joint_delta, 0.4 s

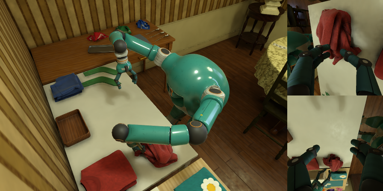R joints 135 77 -66 114 123 -96 -107, 420 -140 218, -1 17 -98, -100 -1 1, 80, tips 0 -49 145, 12 48 146, -12 48 147. L joints 133 61 -96 75 -50 108 42, 502 209 109, -52 -1 -85, 85 1 -52, 24, tips 0 21 145, 12 -20 147, -12 -20 147. Torso joints 314. Base. Camera 764 636 958, -36 -61 -71, -86 51 -1

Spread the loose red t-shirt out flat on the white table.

R500500500500500500500501t500500500i500500500m500500500 L494500500501507500501501t500500500i500500499m500499499 B500500500
